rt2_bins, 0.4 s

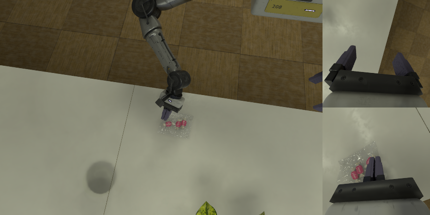R 489 -435 47, 61 -21 -77, -33 -94 -1, 2. L 445 67 316, 3 -52 -85, -100 -8 2, 94. Base. Camera 969 -375 1160, -42 -7 -91, -16 99 0

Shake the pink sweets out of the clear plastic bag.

0 147 72 157 129 120 136 255 128 128 128 128 128 128 0 128 128 128
